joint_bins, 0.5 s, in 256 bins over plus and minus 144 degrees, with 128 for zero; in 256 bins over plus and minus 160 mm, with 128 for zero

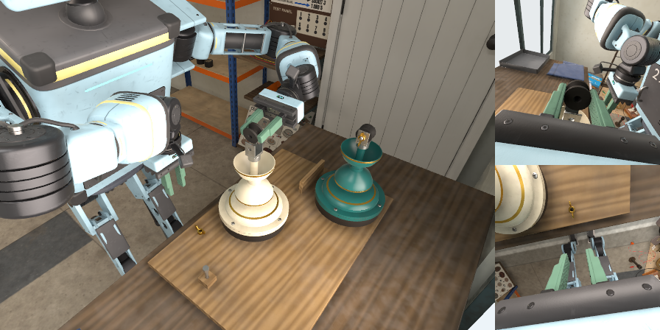R joints 120 10 -105 128 -89 73 -64, 265 -4 968, 0 0 -100, 1 -100 0, 29. L joints 84 67 -71 118 151 -42 -75, 408 127 1114, -1 -98 -20, -100 1 0, 38. Torso joints 468. Base. Camera 773 -351 1529, -48 60 -65, 78 62 -1

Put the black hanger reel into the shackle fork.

128 128 128 128 128 128 128 68 118 127 135 127 134 128 119 65 127 128 128 128
